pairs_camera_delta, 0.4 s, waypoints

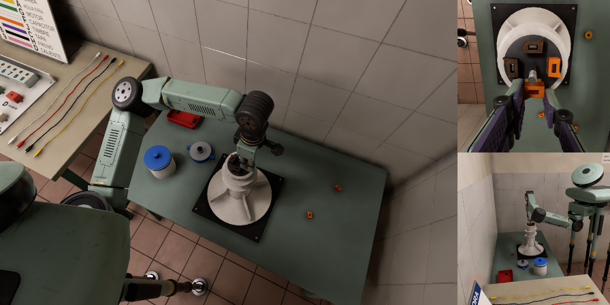R 64 27 770, 3 48 88, 43 -80 42, 23. Base. Camera 1029, -3 -47 -88

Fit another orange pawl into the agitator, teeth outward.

position x=+4 y=+6 z=+4 rotation rx=+0.4 ry=+0.5 rz=+0.3 grip=-9 | base forward=+0 left=+0 turn_left=+0.0
